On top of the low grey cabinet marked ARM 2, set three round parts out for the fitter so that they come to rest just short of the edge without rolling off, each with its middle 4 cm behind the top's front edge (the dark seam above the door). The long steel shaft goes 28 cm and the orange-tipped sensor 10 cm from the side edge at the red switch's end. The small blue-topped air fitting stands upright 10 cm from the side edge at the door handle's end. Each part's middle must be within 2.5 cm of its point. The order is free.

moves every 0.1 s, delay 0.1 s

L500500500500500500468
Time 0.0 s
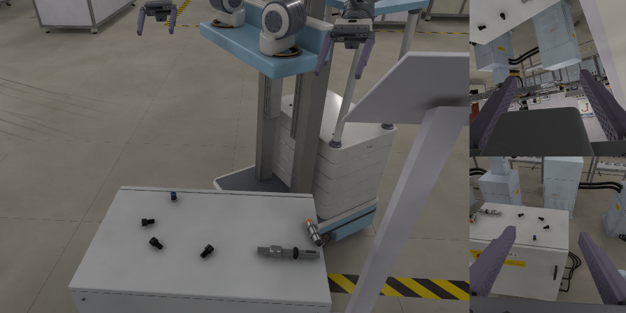C535 R441569504504535406400504498080e469484587 L556573436463554424585487450080e544481513

L494504497501503500500
L486511491502507500500
L473520484505512500500
L461530478506516500500
L451537477507519499500
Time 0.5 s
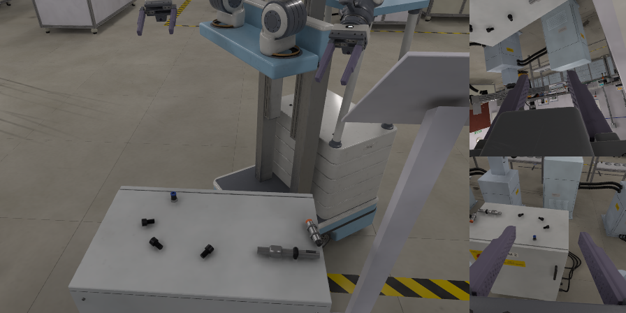C535 R441569504504535406400504498080e469484587 L549578431456557431580490440048e548483507

L445541479507520499500
L442543484507519498500
L440544489506518498500
L440545493506516498500
L440545497505515497500
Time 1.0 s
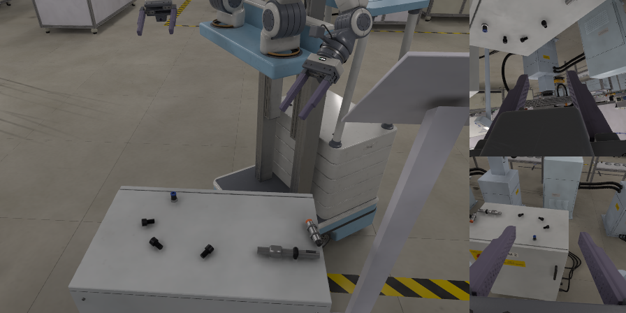C535 R441569504504535406400504498080e469484587 L529593425442563448563494423048e550488491

L440545500505515497500
L440545501504515497500
L441545502504514497500
L441545503504514497500
L441545503504513497500
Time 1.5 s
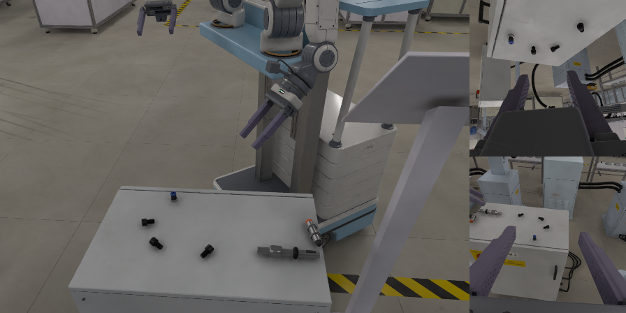C535 R441569504504535406400504498080e469484587 L502613424436569467544498410048e540500468

L441545503503513498500
L441545503502512498500
L441545504502512497500
L441545505501512497500
L442544507501512497500
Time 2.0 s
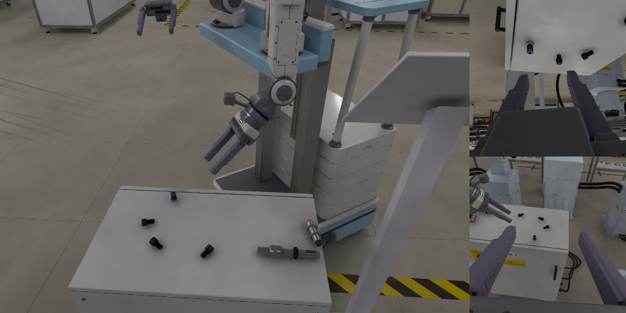C535 R441569504504535406400504498080e469484587 L478632425434573481528500404048e524514455

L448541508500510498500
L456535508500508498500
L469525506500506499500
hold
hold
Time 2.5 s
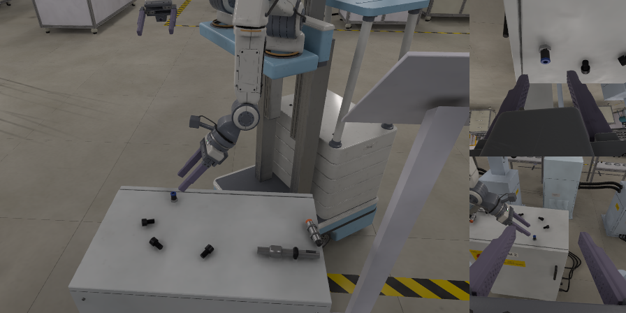C535 R441569504504535406400504498080e469484587 L462644427434574489517500401048e511525451

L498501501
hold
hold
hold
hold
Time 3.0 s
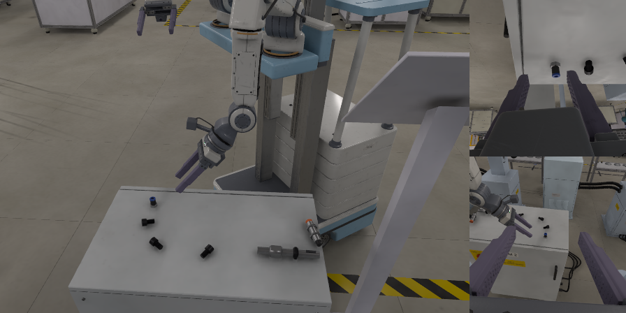C535 R441569504504535406400504498080e469484587 L461645427434574489516500401048e510527451

L494500497
L486500494
L476500491
L470499489500500499500
L469499489
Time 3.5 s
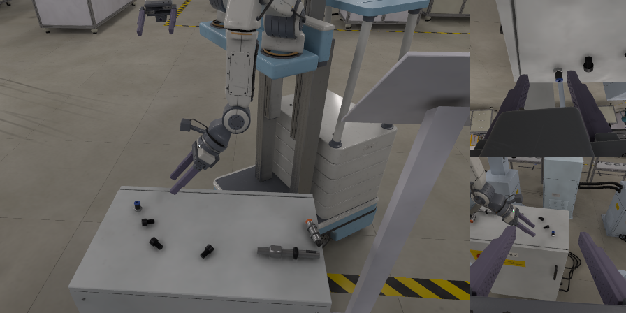C535 R441569504504535406400504498080e469484587 L457645425434574489516500401048e507527452

L474499490
L483500493
hold
hold
hold
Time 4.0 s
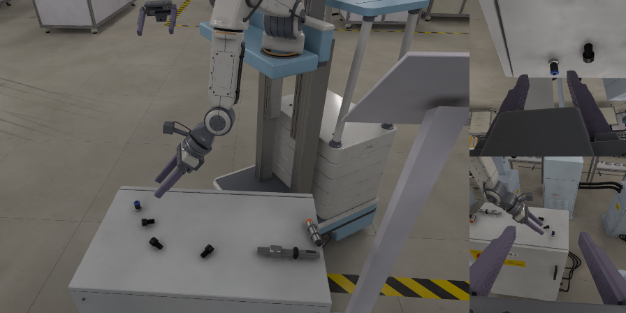C535 R441569504504535406400504498080e469484587 L449645422434575489516500401048e502529453

hold
L491499497500500500484
L481500493
L473500490500500501500
L472500489
L480500492
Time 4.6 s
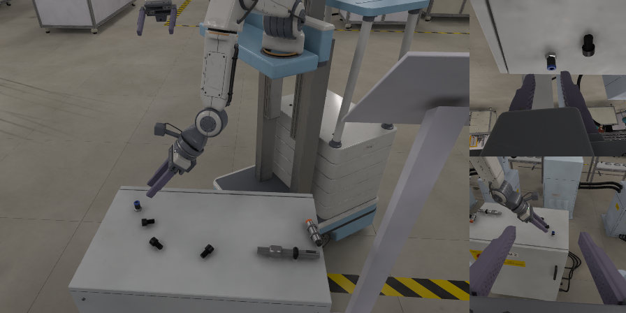C535 R441569504504535406400504498080e469484587 L443645420434575489516500401032e500530454

hold
hold
hold
hold
L496508499
L492517498
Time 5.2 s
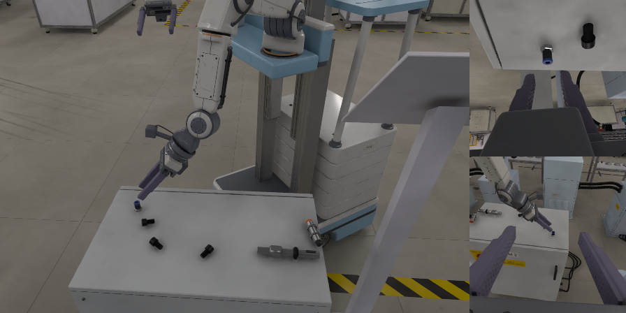C535 R441569504504535406400504498080e469484587 L439645418434574489516500401032e497533454

L488526498
L487528498499500500500
L489526499
L492521499
L495513499
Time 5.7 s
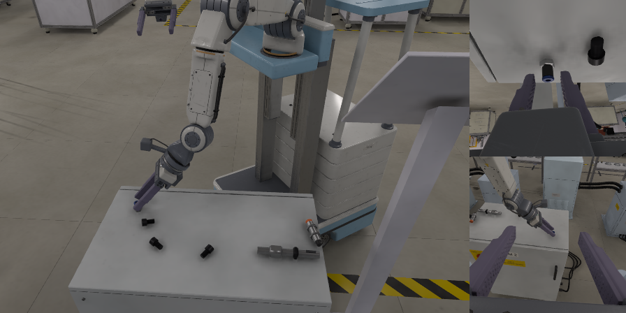C535 R441569504504535406400504498080e469484587 L434655417434574489516500401032e493542452

hold
hold
hold
L500500500500500500468
hold
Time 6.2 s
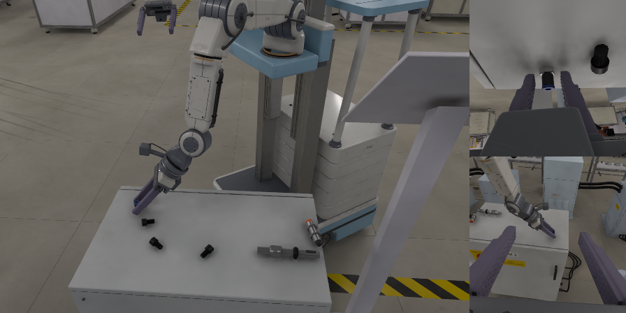C535 R441569504504535406400504498080e469484587 L434657417434574489516499401018e493544452

hold
hold
L500498500
L501488501
L502478504
L508473517
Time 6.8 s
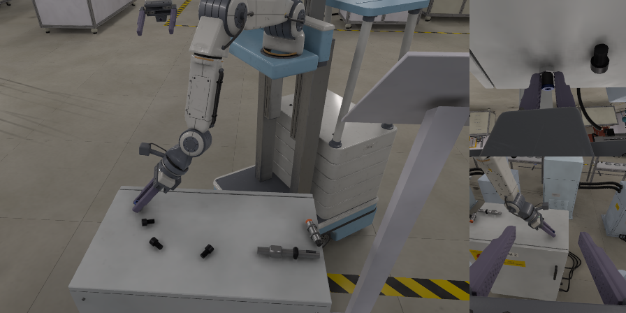C535 R441569504504535406400504498080e469484587 L434656417434574489516499401016e493543452

L514477530
L515494531
L512509525
L507515514501500499500
hold
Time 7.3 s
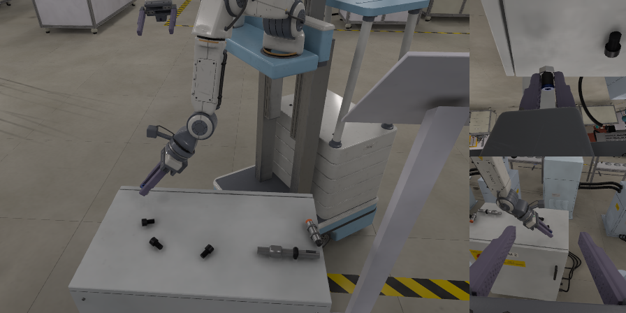C535 R441569504504535406400504498080e469484587 L438651426434574489516499401016e493535455

hold
hold
hold
hold
L500505500
L500509500500501501500
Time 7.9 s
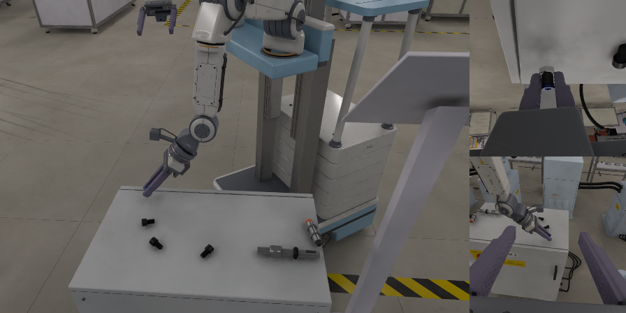C535 R441569504504535406400504498080e469484587 L439653427434575489516500401016e493536455

L500512500
L500511500
L500508500
hold
hold
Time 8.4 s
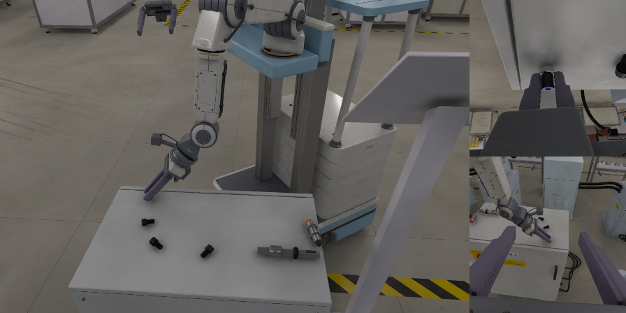C535 R441569504504535406400504498080e469484587 L439657427434574490516500401016e493540454

hold
L500500501500500500532
hold
hold
L500500500
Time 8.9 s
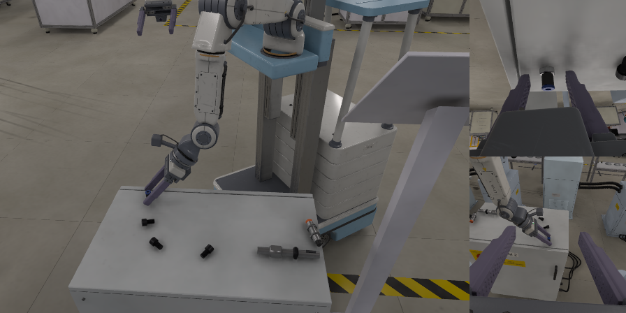C535 R441569504504535406400504498080e469484587 L439657427434574490516500401048e493540454

L501498500
L502490500499499500500
L505481499
L512473495498498498500
L519471491496498496500
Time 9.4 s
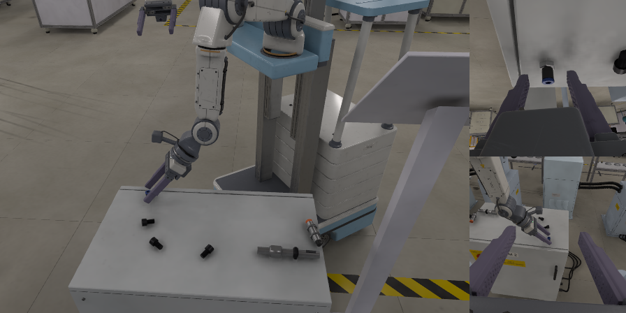C535 R441569504504535406400504498080e469484587 L440652427434574488517499401048e494536454

L526475487493499491500
L530481484490501486500
L532488481489503482500
L533493480488504480500
L534496479488505478500
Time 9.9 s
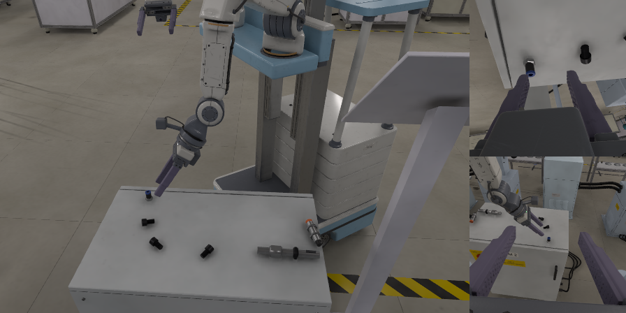C535 R441569504504535406400504498080e469484587 L450645422446582480515486402048e498526457

L535498479489505477500
L536500479490504477500
L535501479492503477500
L533502482495501479500
L529501483497499482500
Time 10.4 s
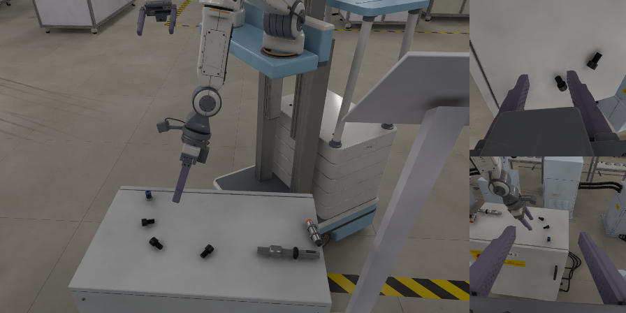C535 R441569504504535406400504498080e469484587 L464645414472591471502470405048e499521460

L528500483497498484500
L530500481497499482500
L534501480496501479500
L537501479497502476500
L538500478498503475500
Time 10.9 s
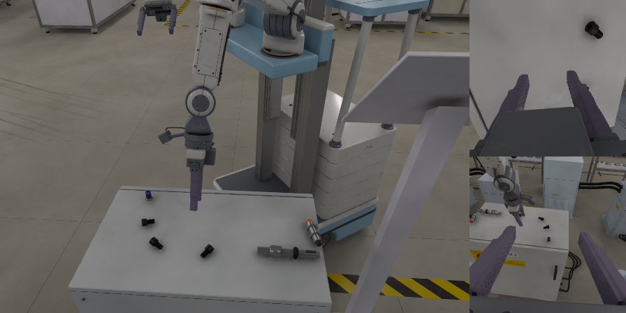C535 R441569504504535406400504498080e469484587 L477646407496594467494467406048e498522459

L539499477500502475500
L540500478502502475500
L541500478503501475500
L542500478504500475500
L542499478505499476500
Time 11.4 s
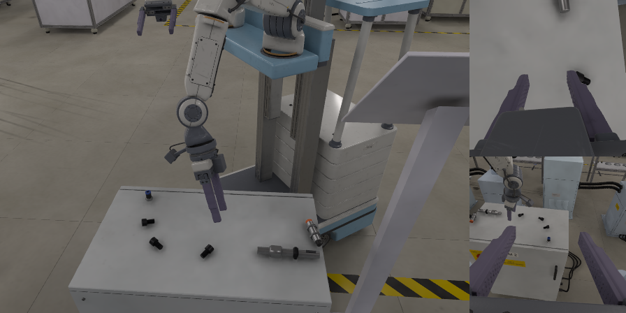C535 R441569504504535406400504498080e469484587 L495646397530590469480474405048e497530455

L543498478507498476500
L544498477508496477500
L545499476510494479500
L546499476510491481500
L546499477509490484500
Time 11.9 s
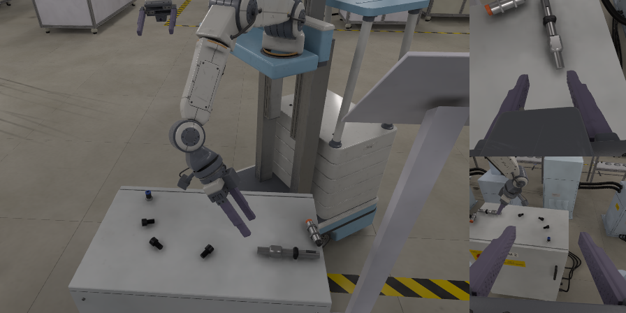C535 R441569504504535406400504498080e469484587 L512645388558580482481492402048e499546448

L541500479507490489500
L534500482503491494500
L522500488501494497500
hold
hold
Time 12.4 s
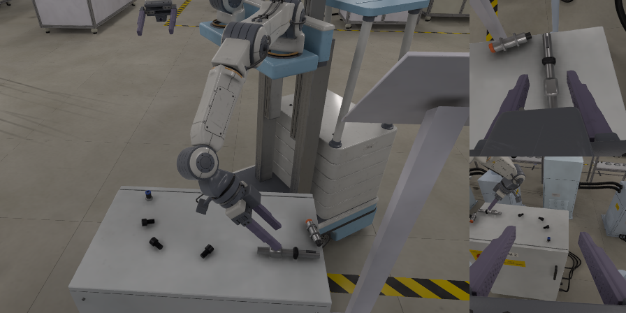C535 R441569504504535406400504498080e469484587 L525645382567574494491500400048e505560444

hold
hold
hold
L504508499
L509517499
L513525498
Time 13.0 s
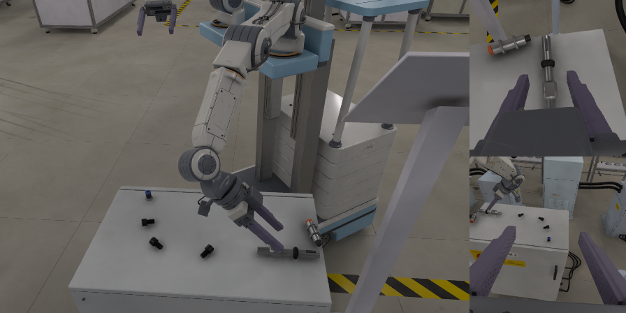C535 R441569504504535406400504498080e469484587 L526647381567574494491500400048e505562444

L514528498
L512525498
L509520499
L505513499
hold
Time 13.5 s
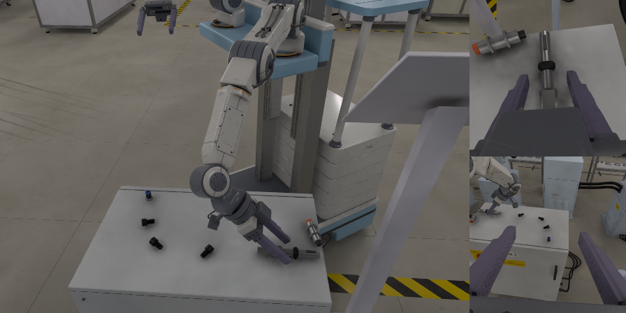C535 R441569504504535406400504498080e469484587 L530656381567574494491500400048e508569443

hold
hold
hold
L500500500500499500460
L500500501500499500460
L500500501500500500460
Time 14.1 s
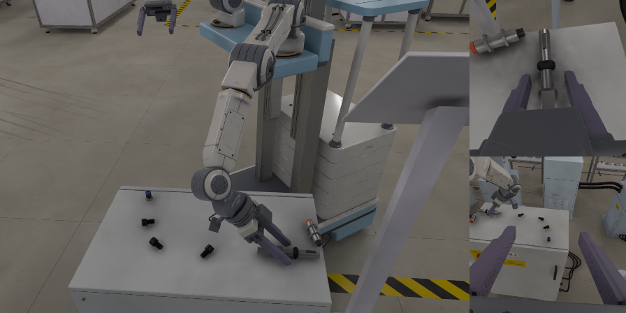C535 R441569504504535406400504498080e469484587 L531657381567574494492500400022e508571443

L500500500500500500490
L500494501500500500490
L499483501500500500490
L493471507500501500500
L482462516500502500500
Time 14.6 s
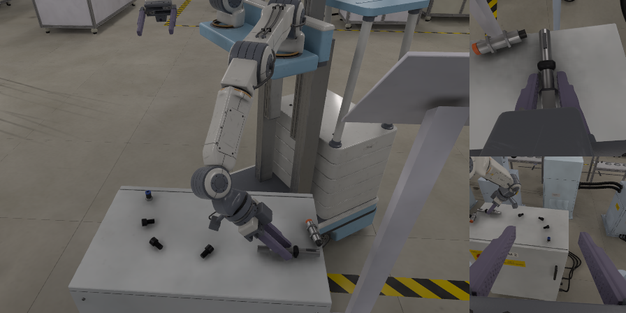C535 R441569504504535406400504498080e469484587 L531655381567574494492500400023e508569443

L470464529500504500500
L461472538500505500500
L456482545501506500500
L453491547501506500500
L452496548501506500500
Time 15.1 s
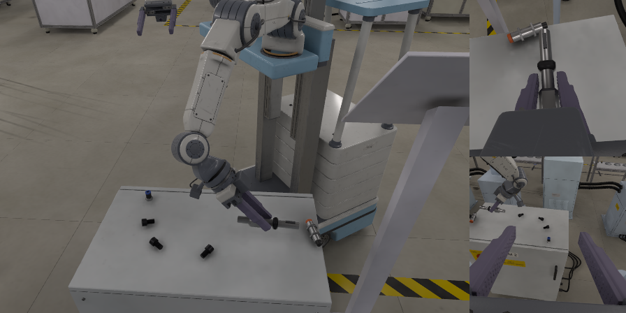C535 R441569504504535406400504498080e469484587 L515644395566574489484500401023e497546449

L452498549500506500500
L452499549500506500500
L452501549500506500500
L452505547500506500500
L454512546501506500500
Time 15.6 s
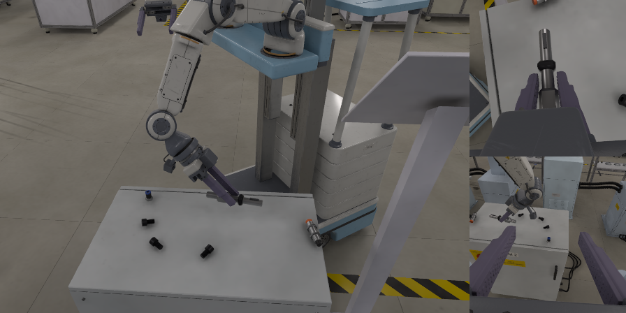C535 R441569504504535406400504498080e469484587 L498644412565574484477500403023e487540458

L461520539501505500500
L473526528
L484524516500502500500
L492516507
hold
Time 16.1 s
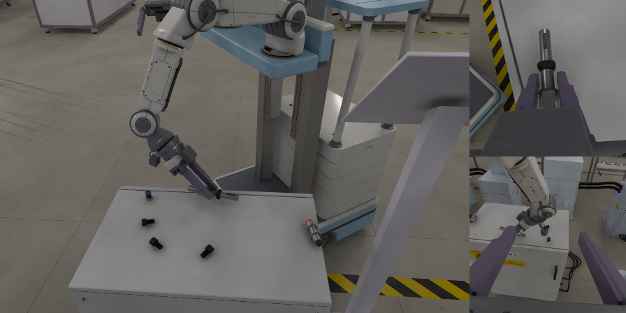C535 R441569504504535406400504498080e469484587 L484652424564574481471500404023e475546466

hold
hold
hold
L500503500
L500508500
L500511500
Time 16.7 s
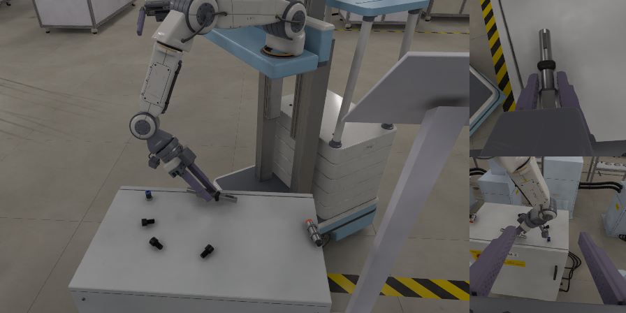C535 R441569504504535406400504498080e469484587 L484654425564575481471500404023e475547466

L500511500
L501507501500501500500
hold
hold
hold
